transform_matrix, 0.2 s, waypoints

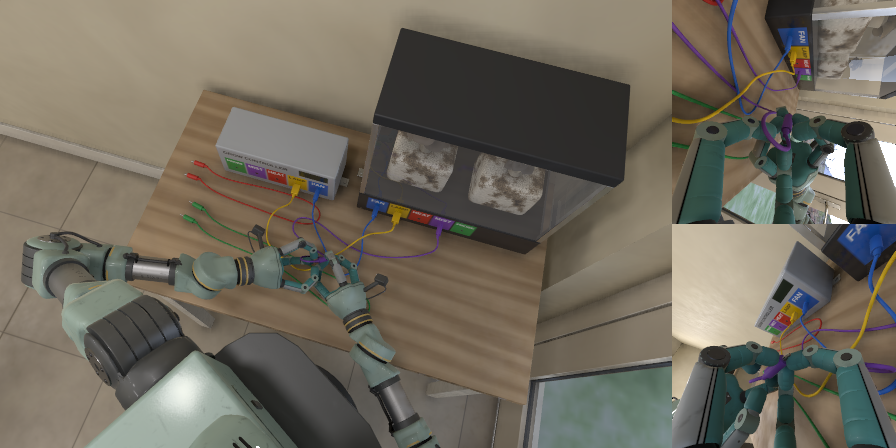R 397 215 88, 34 94 -8, -3 -8 -100, 8, tips 0 -15 132, 8 7 131, -8 7 131. L 367 220 96, 82 -46 -33, 51 32 80, 20, tips 0 18 133, 15 -9 133, -16 -9 133. Base. Camera 161 -9 1101, 28 24 -93, 72 -69 4
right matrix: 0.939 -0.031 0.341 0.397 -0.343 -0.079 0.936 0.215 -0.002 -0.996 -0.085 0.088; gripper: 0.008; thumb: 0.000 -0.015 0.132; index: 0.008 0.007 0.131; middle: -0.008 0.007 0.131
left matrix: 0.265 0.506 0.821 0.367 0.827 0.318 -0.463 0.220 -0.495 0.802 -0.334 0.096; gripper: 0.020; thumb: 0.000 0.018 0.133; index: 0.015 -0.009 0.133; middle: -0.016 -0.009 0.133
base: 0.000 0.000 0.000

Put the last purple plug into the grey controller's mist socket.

right gripper: 0.000; thumb: 0.000 -0.005 0.127; index: 0.001 0.000 0.125; middle: -0.002 0.001 0.125
left matrix: 0.265 0.507 0.820 0.374 0.827 0.318 -0.464 0.216 -0.496 0.801 -0.335 0.094
